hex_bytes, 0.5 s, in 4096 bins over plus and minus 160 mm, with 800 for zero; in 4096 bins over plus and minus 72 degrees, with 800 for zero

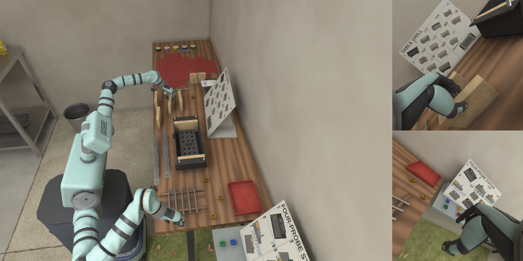R -87 975 425, 0 100 0, 98 0 -22, 31, tips 13 9 104, 13 69 105, 5 37 62. L -185 1081 1361, 0 100 0, -100 0 4, 14, tips 13 -28 103, 19 -54 105, 3 -54 104. Base. Camera 2026, 0 72 70, 100 0 0

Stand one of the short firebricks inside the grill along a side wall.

8088017FF8008008009E08008008008008008008008008008487D56857FF8027F2FFF7FE80C80A7FF8068008038197F6800800800
